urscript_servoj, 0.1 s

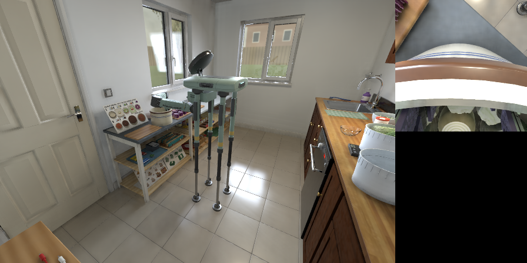R joints -57 104 86 123 70 84 -105, 607 -54 852, -7 -6 -100, -64 77 0, 52. Torso joints 603. Base. Camera -628 1330 1467, 47 -78 -41, -86 -52 -1
servoj([-1.0003, 1.8232, 1.4964, 2.1409, 1.2271, 1.4719, -1.8253])
rq_move(145)
set_torso([0.603])
set_base([0.000, 0.000, 0.0000])

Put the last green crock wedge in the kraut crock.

servoj([-0.9988, 1.8134, 1.5179, 2.1483, 1.2495, 1.4571, -1.8288])
rq_move(170)
set_base([0.000, 0.000, 0.0001])
